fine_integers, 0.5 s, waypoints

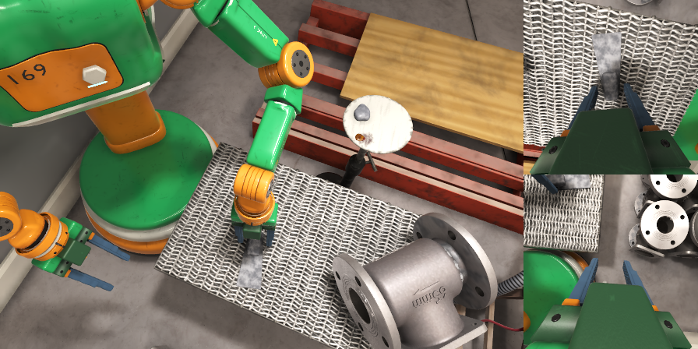R 298 -86 366, 29 30 -91, 71 -71 0, 47. L 325 182 299, 11 -5 -99, -50 -87 -1, 49. Camera 513 120 1036, -39 16 -90, 38 92 0
29834,-8631,36623,-26944,-11155,-5851,4696,32535,18178,29873,30064,-7996,1846,4902

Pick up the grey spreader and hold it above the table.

29823,-8630,36614,-27076,-10983,-5817,4696,32495,18167,29800,30092,-7916,1907,35
